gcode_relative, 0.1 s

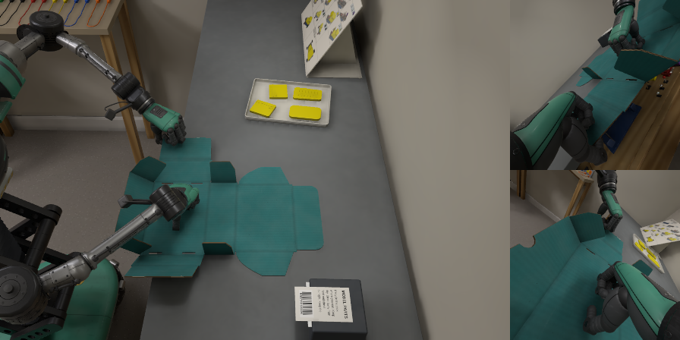R 557 3 0, -1 5 -100, 1 100 5, 8, tips 16 17 107, 20 35 72, 6 44 74, -10 40 66, -21 39 59. L 509 238 8, 24 -13 -96, -85 44 -27, 9, tips 16 -16 107, 20 -35 72, 6 -44 74, -10 -40 66, -22 -39 60. Base. Camera 786 -731 973, -3 68 -73, 100 3 -1

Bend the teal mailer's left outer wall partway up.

T1 G91 G1 X0.0 Y0.0 Z0.0 A0.0 B0.0 C0.0 S8.9
T2 G91 G1 X1.6 Y-3.3 Z15.7 A-0.2 B-0.4 C0.8 S9.0
